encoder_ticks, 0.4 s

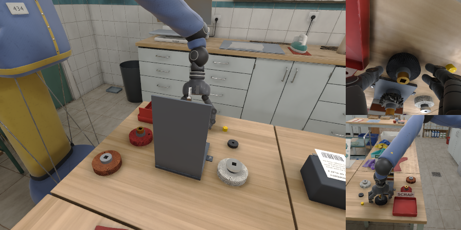R joints 102 4 -134 72 -71 12 146, 910 -116 34, 6 -37 -93, 99 15 0, 102, tips 0 -62 177, 15 65 178, -15 60 178. Torso joints 699. Camera 951 -726 460, -18 82 -54, 97 22 1
3204,2094,528,2862,1235,2185,3713,102,0,-62,177,15,65,178,-15,60,178,699

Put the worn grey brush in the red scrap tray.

3253,2120,536,2906,1216,2202,3708,100,0,-63,177,15,61,178,-15,60,178,700
